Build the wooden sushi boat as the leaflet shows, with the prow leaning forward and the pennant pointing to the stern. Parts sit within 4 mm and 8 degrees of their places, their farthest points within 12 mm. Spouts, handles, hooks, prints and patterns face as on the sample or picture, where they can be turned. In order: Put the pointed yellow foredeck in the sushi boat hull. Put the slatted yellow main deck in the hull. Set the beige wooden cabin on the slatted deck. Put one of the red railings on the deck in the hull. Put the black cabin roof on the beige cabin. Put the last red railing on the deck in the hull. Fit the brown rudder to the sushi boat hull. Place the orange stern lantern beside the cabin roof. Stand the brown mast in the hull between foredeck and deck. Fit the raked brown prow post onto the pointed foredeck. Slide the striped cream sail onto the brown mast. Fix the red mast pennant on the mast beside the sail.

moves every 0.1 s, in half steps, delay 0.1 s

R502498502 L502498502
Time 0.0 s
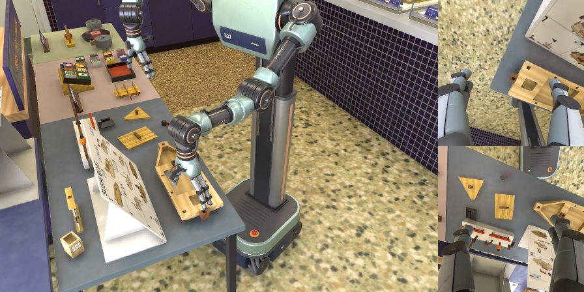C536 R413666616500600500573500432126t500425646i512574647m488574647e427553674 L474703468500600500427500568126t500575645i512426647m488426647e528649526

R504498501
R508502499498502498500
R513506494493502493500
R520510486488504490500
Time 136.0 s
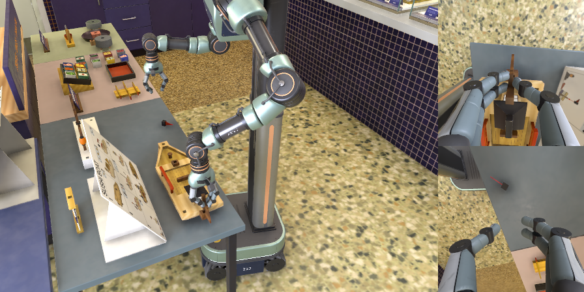C536 R420712661501600500402501482035t500473645i512525646m488525646e497659677 L484728480506600496410504457002t500510645i512491646m488490647e546625489

hold
hold
L502500500
L502504500
L500508500500502498500
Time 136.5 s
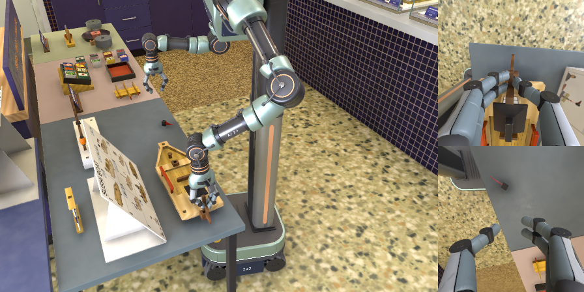C536 R420712661501600500402501482035t500473645i512525646m488525646e497659677 L484728480506600496410504457002t500510645i512491646m488490647e546625490

L500510500
L500508502
L502508502
L502508502
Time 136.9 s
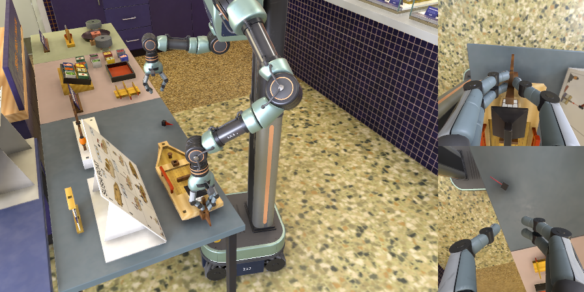C536 R420712661501600500402501482035t500473645i512525646m488525646e497659677 L484731479507600496409505458002t500510645i512491646m488490647e545628492

L502508502
L502508502
L502510502
L500508502
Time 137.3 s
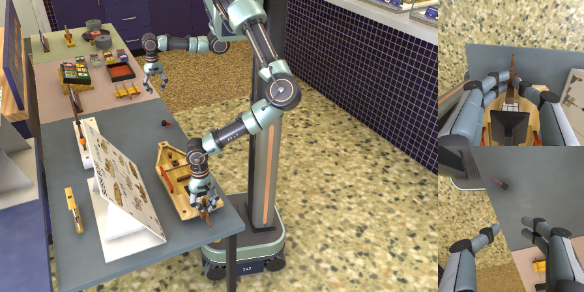C536 R420712661501600500402501482035t500473645i512525646m488525646e497659677 L484733479507600496409505458002t500510645i512491646m488490647e545630494

L500508502
L500508502
L502508502
L502506502
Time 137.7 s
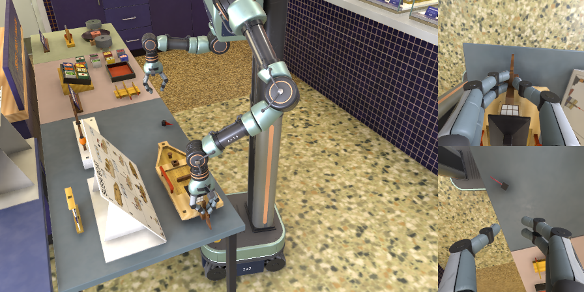C536 R420712661501600500402501482035t500473645i512525646m488525646e497659677 L484735480507600496409505458002t500510645i512491646m488490647e545633495

L500504500
hold
hold
hold
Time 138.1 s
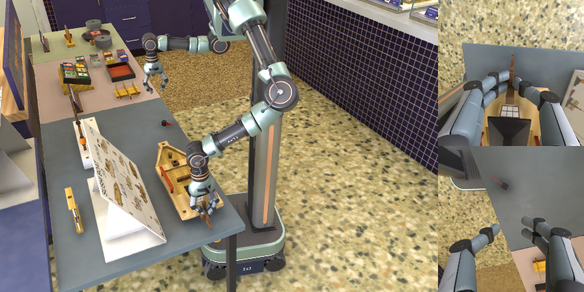C536 R420712661501600500402501482035t500473645i512525646m488525646e497659677 L484735480507600496409505458002t500510645i512491646m488490646e544633496

L500498500
hold
hold
hold
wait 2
